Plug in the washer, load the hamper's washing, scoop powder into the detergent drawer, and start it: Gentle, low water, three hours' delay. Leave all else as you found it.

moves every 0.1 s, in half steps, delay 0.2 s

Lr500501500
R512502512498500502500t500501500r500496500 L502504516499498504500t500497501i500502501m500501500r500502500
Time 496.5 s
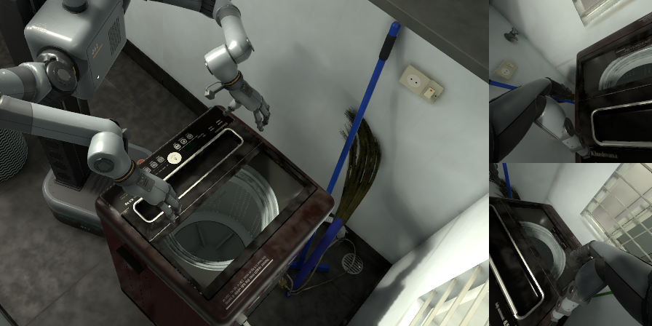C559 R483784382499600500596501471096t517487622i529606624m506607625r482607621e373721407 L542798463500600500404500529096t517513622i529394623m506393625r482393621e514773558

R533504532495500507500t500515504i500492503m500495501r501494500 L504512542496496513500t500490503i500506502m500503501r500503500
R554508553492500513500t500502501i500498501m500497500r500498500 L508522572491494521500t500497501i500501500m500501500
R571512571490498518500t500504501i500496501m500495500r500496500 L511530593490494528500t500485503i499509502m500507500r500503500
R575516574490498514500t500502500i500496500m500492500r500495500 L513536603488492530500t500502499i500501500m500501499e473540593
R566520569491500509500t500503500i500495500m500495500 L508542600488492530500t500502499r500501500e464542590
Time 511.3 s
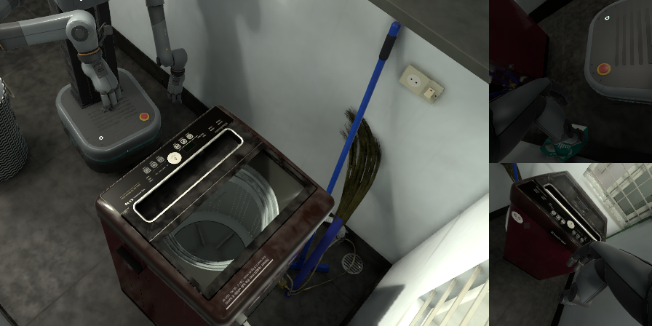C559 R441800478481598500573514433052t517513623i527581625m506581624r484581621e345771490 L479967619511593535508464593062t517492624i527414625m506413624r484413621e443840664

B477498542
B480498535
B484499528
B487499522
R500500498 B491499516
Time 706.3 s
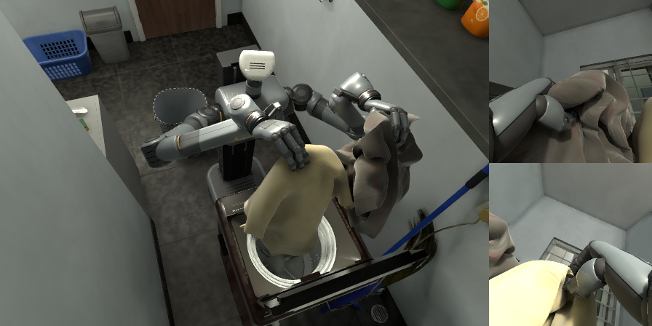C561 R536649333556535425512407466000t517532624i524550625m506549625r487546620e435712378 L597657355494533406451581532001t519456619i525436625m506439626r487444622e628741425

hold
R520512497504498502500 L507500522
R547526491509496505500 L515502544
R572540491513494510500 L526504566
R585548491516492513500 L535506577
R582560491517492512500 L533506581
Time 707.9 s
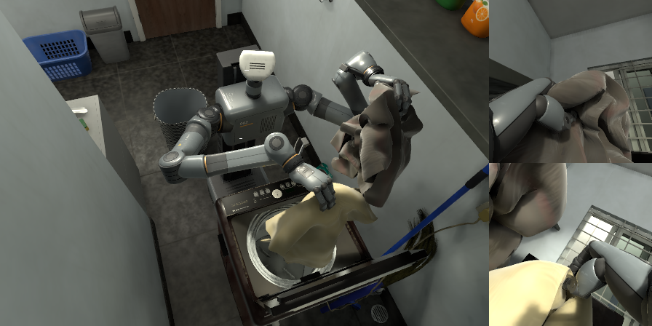C561 R566703327549569447538428442000t517532624i524549625m506549625r487546619e448722367 L607659382495533406450581531001t519456620i525436625m506439626r487444622e635747435

R499600498513500513500e491528495
R498600501513500513500e493528495
R498602501514500512500e493530495
R497600502514500512500e496528495
R497602505513502513500e499524496
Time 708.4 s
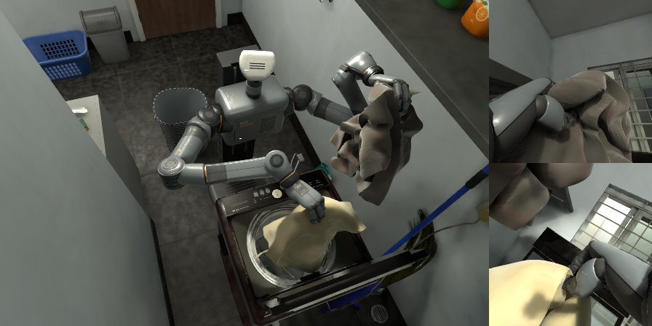C561 R566731327541580456545440434000t517532624i524549625m506549625r487546619e446730366 L607659382495533406450581531001t519456620i525436625m506439626r487444622e635747435

R497602505513502513500e502522496 L500500503
R498600504514502514500
R498600504514500514500
R498602501514500514500
R500602500514502514500
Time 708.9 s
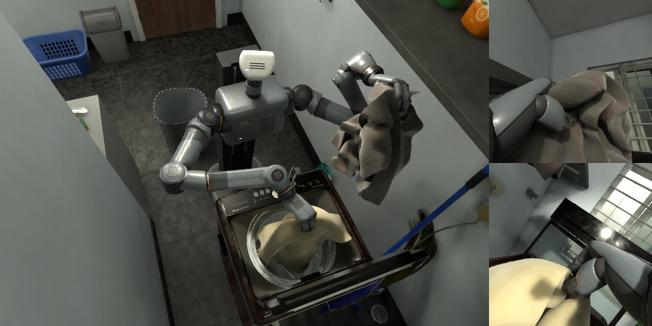C561 R565759329530589466551454427000t517532624i524549625m506549625r488546619e447737364 L607659383495533406450581531001t519456620i525436625m506439626r487444622e635747435

R500602500514502514500e515526493
R500602497513502513500e515528493
R503600498513500513500e519532492
R505598496513500513500e523534494
R503592495511502511500e522528495
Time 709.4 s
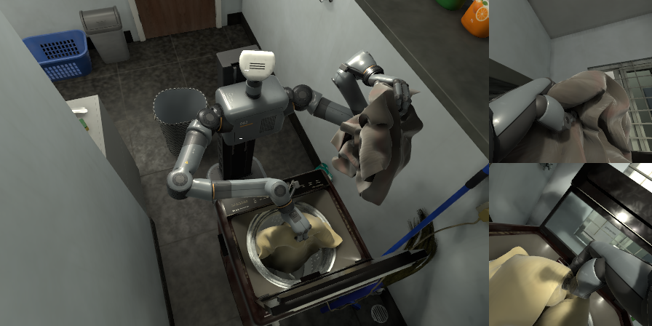C561 R565787328518596477555471422000t517532624i524549625m506549625r488546619e451746363 L607659383495533406450581531001t519456620i525436625m506439626r487444622e635747435

R502578496510502510500
R502562499509500508500
R501534502
R498512501501500502500
R498498501
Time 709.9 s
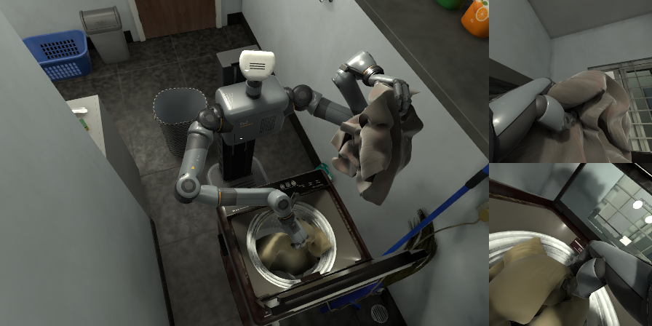C561 R565806328510598485556482419000t517532624i524549625m506549625r488546619e455753362 L607659382495533406450581531001t519456620i525436625m506439626r487444622e635747435

hold
hold
hold
hold
hold
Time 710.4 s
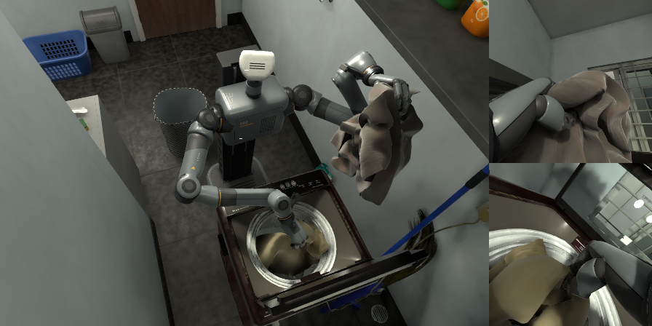C561 R565806328510598485556482419000t517532624i524549625m506549625r488546619e456753362 L607659382495533406450581531001t519456620i525436625m506439626r487444622e635747435

hold
hold
hold
hold
hold
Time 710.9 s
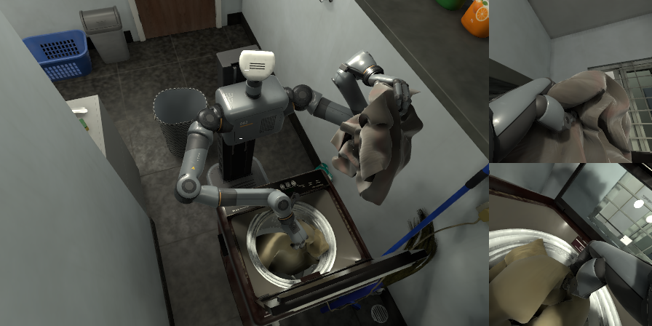C561 R565806328510598485556482419000t517532624i524549625m506549625r488546619e455753362 L607659382495533406450581531001t519456620i525436625m506439626r487444622e635747435

hold
hold
hold
hold
hold
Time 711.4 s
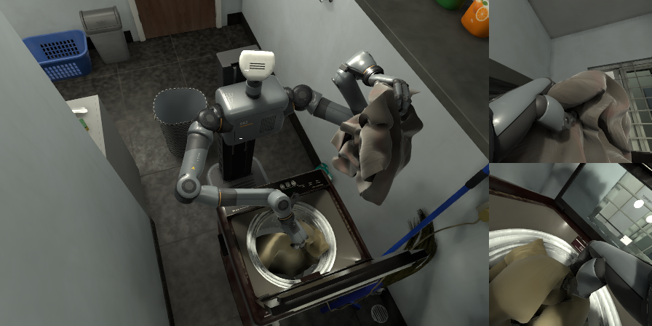C561 R565806328510598485556482419000t517532624i524549625m506549625r488546619e455753362 L607659382495533406450581531001t519456620i525436625m506439626r487444622e635747435

hold
hold
hold
hold
hold
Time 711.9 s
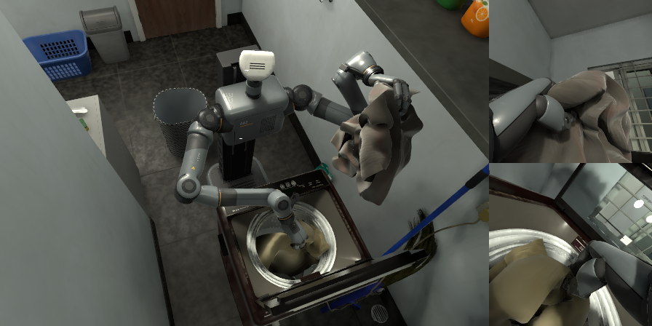C561 R565806328510598485556482419000t517532624i524549625m506549625r488546619e455753362 L607659382495533406450581531001t519456620i525436625m506439626r487444622e635747435

hold
hold
hold
hold
hold
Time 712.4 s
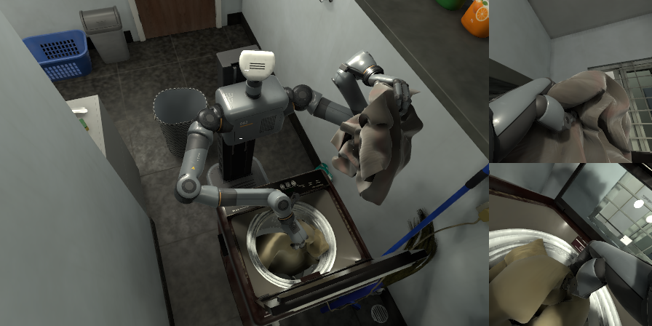C561 R565806328510598485556482419000t517532624i524549625m506549625r488546619e455753362 L607659382495533406450581531001t519456620i525436625m506439626r487444622e635747435

hold
R500500500t505539482i498480490m500491494r500502500
Rt502514495i500503499m500510499r499514502
Rt500486500i503527501m500528501r497531503
Rt500476500i503529501m500530500r497531501
Rt500470500i503528499m500523499
Rt500483500i501514499m500511499r499510499
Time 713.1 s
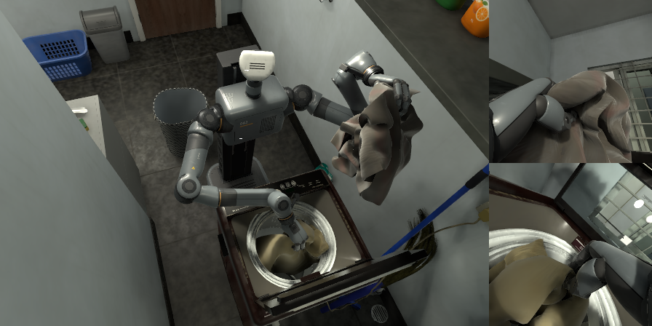C561 R565807328510598485556482419020t517529623i525565626m506567626r486568622e456753362 L607659382495533406450581531001t519456620i525436625m506439626r487444622e635747435

Rt500495500i501505499
Rt500501500m500501500
Rt500503500r500501500
Rt500502500
hold
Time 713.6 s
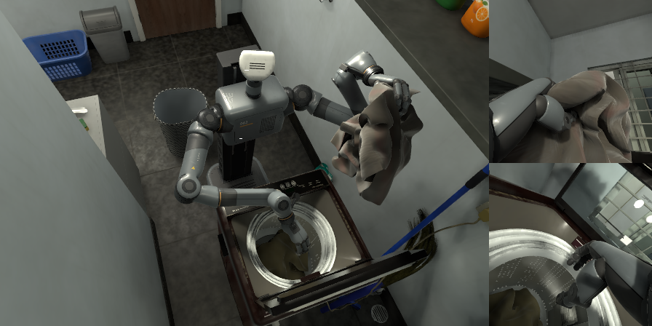C561 R565806328510598485556482419059t517508624i527584625m506584625r484583621e456753362 L607659383495533406450581531001t519456620i525436625m506439626r487444622e635747435

hold
hold
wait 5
R494470502t500497500i500502500m500503500r500503500
R484440502
R470416504t500495500i500505500m500505500r500505500
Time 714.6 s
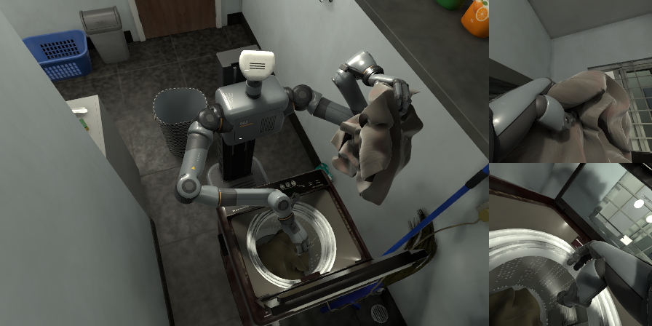C561 R565805328510598485556482419058t517509624i527584625m506584625r484584621e455752362 L607660382495533406450581531001t519456620i525436625m506439626r487444622e635747435

R456412502t500498500i500502500m500502500r500502500e456446512
R435432498503506500500t500497500i500503500m500503500r500503500e444450519
R417460492506512501500i500502500 L495498497
R404474489507516502500 L483502478503502498500
R398476487507518502500t500498500i500501500m500501500r500501500 L467506455505504496500
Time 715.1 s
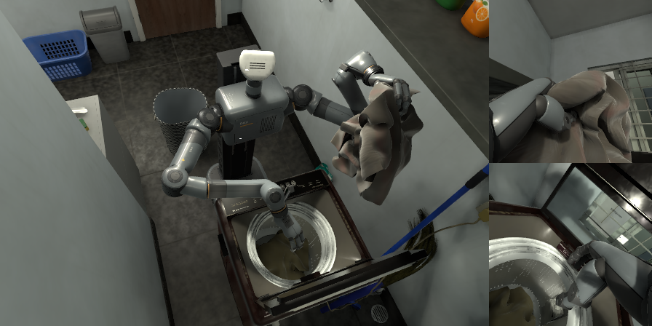C561 R551786328510599486553483417068t517505624i527589625m506589625r484589621e442740366 L607659382495533406450581531001t519456620i525436625m506439626r487444622e635747435

R398476487508518501500t500499500i500501500 L451512432508508494500
R398478487508518501500t500499500i500501500m500501500r500501500e431466552 L440516418509510493500
R397480489508516504500 L438518412511510494500
R397484492508518504500t500499500i500501500m500501500r500501500 L436520413509510495500
R397490495507518502500r500501500 L436522416509510493500
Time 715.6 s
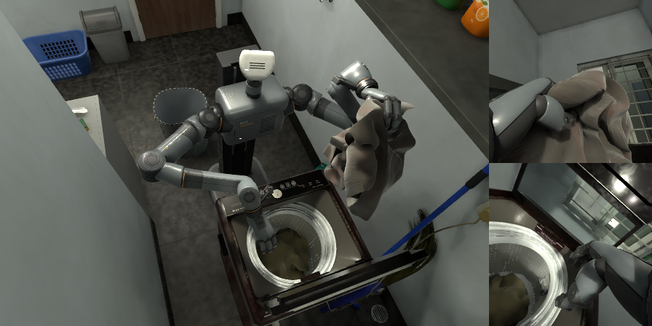C561 R523780325507599492539490408071t517503624i528590625m506590625r484590621e423733379 L594663364490541409457580541001t519456620i525436625m506439626r487444622e631744428

R395498496510520503500t500499500i500501500m500501500r500501500 L437528417509512493500
R396508498510520503500t500499500r500501500 L437534420509512493500t504470482
R399520501510520503500t500499500i500501500m500501500r500501500 L439542423511512491500e476502473
R403534503508520504500t500499500m500501500 L443554428510514490500e478510479
R408544506508520504500t500499500i500501500m500501500r500501500 L450566437510514490500e489522486
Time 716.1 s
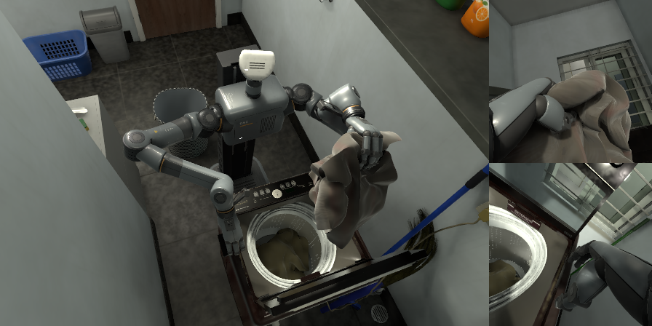C561 R495781324504600499521498402073t517502624i528591625m506591625r483591621e409727397 L577672342485551416467578553001t519456620i525437625m506439626r487444622e623742419

R416558510511520504500i500501500m500501500 L463584447511516489500
R423566512511520504500t500499500i500501500m500501500r500501500 L476594460511516489500
R430576517510518503500i500501500m500501500 L489604476513516490500
R436580522510518503500t500499500i500501500m500501500r500501500 L496606488511514491500
R440582527510516503500m500501500r500501500 L502606499510514490500
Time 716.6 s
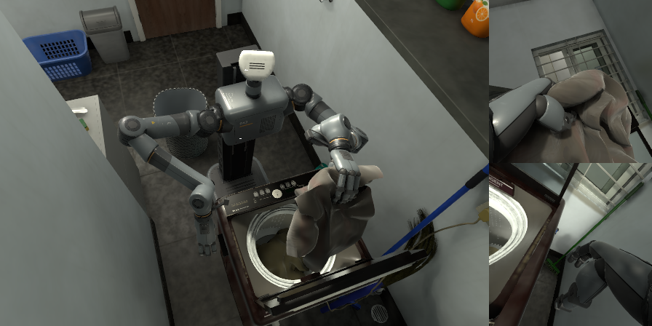C561 R473797327502600507503507400075t516501624i528592625m506593625r483593621e405724408 L567695329479562424484574565001t519456620i525437625m506439625r487445622e622752419

R443582527508514501500t500499500i500501500m500501500r500502500 L502606503511514489500
R444582532508514501500 L504608505511512489500e524546543
R443580535508514501500t501499500i500501500m500501500 L504608505511512489500t504469482
R443580537508514501500i500501500 L501608504513510487500
R441578539508514501500t500499500i500501500m500501500r500501500 L500606503513510487500
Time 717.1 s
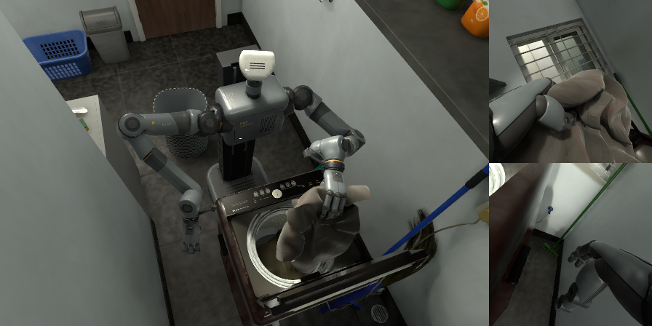C561 R457819336502599515489515402078t516500624i528594625m506594625r483594621e404724412 L568725329478571433499569573001t519456620i525437625m506440625r487445622e628767429

R440574540507514499500t500499500m500501500 L496608501513510487500m500515493r501507497
R437572542507516499500t500499500i500501500m500501500 L497608500513510487500i498529487
R435570546507514499500m500501500 L497608500513512484500
R435566546507514499500t500499500i500501500m500501500r500501500 L497606500513512484500
R435560546506514501500m500501500 L497608500513512484500e506512521
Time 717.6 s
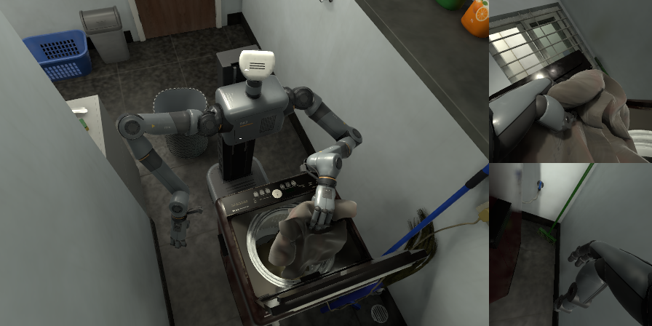C561 R440839347505597522476522405080t517498624i528595625m506595625r483595621e403725413 L567754329481581444515559580001t519457620i525437625m506440625r487446622e630776437

R436554545506512501500t500499500i500501500m500501500 L497608500515512483500
R445546541507510499500 L499608498514514482500
R458536533504510499500 L499606498514514482500
R475520520 L500604497514514482500
L502596499512514483500
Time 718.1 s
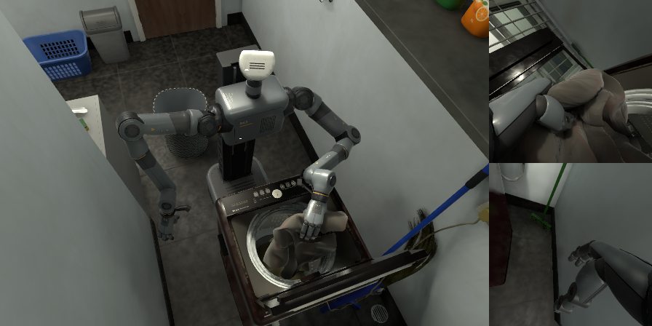C561 R425853359508596526466527410083t517497624i528596625m506596625r483596621e402726413 L567784329489589456532545583001t520457620i525437625m506440625r487446622e630779441

L502582499512512486500
L503566500510510490500
L500538500505506493500
Lt503468481
hold
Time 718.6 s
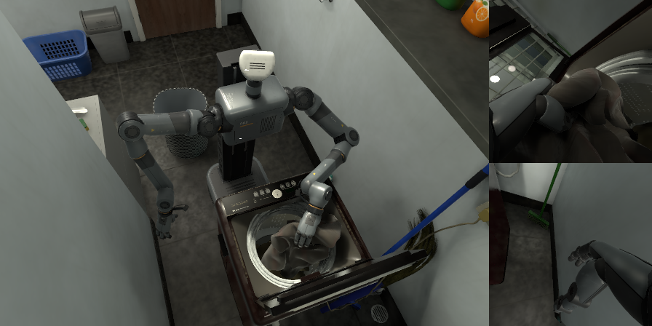C561 R424854359508596526466527410083t517497624i528596625m506596625r483596621e402726413 L568804329496594465545533583001t520457620i525437625m506440625r487446622e629780440

hold
R501500502 L501498502
Lm500515493
hold
Lr501506497
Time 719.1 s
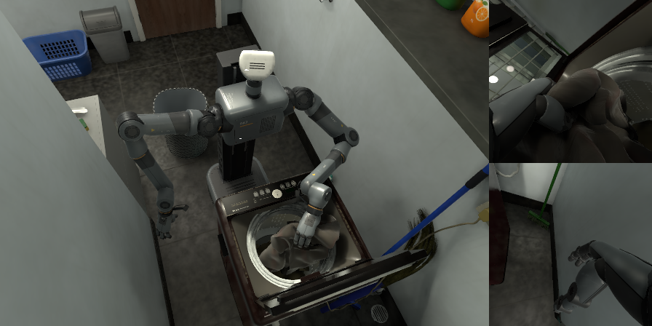C561 R424854359508596526466527410083t517497624i528596625m506596625r483596621e402726413 L568804329496594465545532583001t520457620i525437625m506440625r487446622e629780440

hold
Lr501507497
hold
hold
Lr500506497
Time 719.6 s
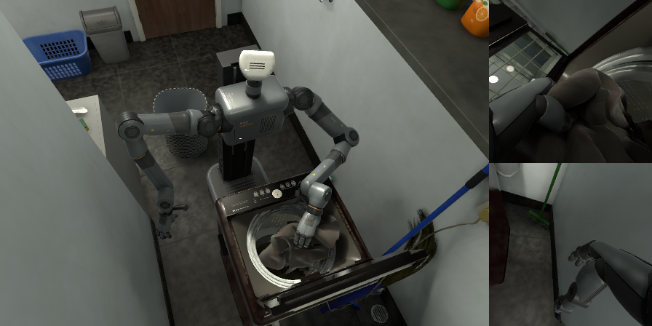C561 R424854359508596526466527410083t517497624i528596625m506596625r483596621e402726413 L568804329496594465545533583001t520457620i525437625m506441625r487447621e629780440

hold
hold
hold
hold
hold
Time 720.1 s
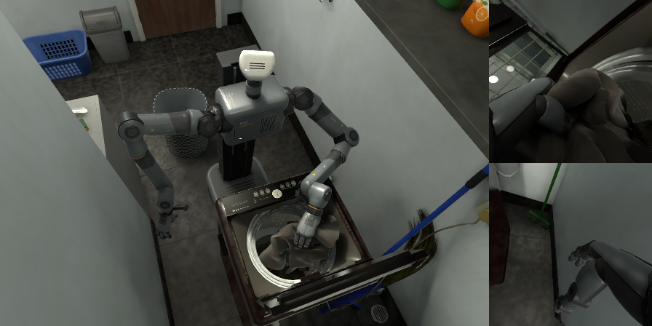C561 R424854359508596526466527410083t517497624i528596625m506596625r483596621e402726413 L568804329496594465545533583001t520457620i525437625m506441625r487447621e629780440

hold
hold
hold
hold
hold
hold
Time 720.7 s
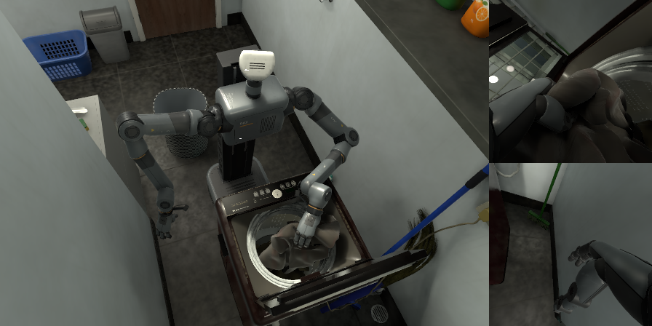C561 R424854359508596526466527410083t517497624i528596625m506596625r483596621e402726413 L568804329496594465545533583001t520457620i525437625m506441625r487447621e629780440

hold
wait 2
L502496499497508500500
L503496498494516499500
L498502494492524496500
L487508490492530493500
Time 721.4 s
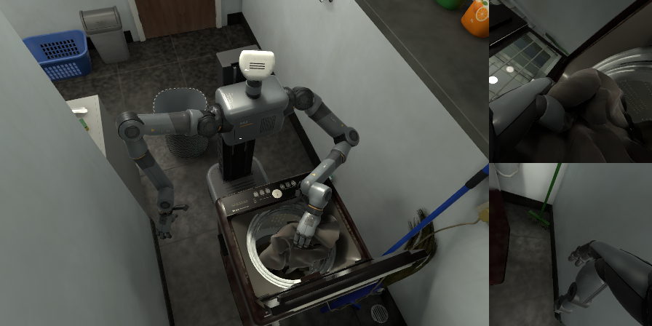C561 R424854359508596526466527410083t517497624i528596625m506596625r483596621e402726413 L568804329495593464548534581001t520457620i525437625m506441625r487447621e630779441

L473512488495530491500
L460516488501530489500
L453524489507528487500
L453530492509528485500
L458544492512526486500e470480450
